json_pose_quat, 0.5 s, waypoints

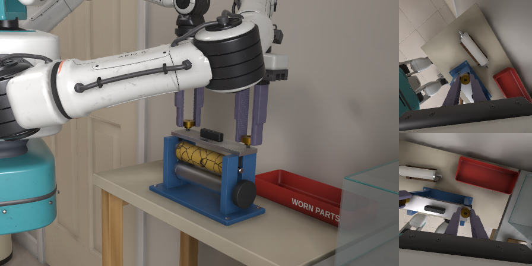R 492 -161 975, -1 0 -100, 34 -94 0, 27. L 442 16 976, 0 0 -100, 98 -19 0, 27. Base. Camera -11 -968 1201, 43 87 -23, 90 -43 3
{"right": {"position": [0.492, -0.161, 0.975], "rotation": [0.000, -0.985, -0.174, 0.003], "gripper": 0.027}, "left": {"position": [0.442, 0.016, 0.976], "rotation": [0.000, 0.772, 0.636, -0.002], "gripper": 0.027}, "base": [0.000, 0.000, 0.000]}

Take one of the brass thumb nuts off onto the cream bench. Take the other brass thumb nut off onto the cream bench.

{"right": {"position": [0.492, -0.169, 1.011], "rotation": [0.001, -0.982, -0.186, 0.001], "gripper": 0.018}, "left": {"position": [0.437, 0.023, 1.011], "rotation": [0.001, 0.764, 0.645, -0.001], "gripper": 0.018}}
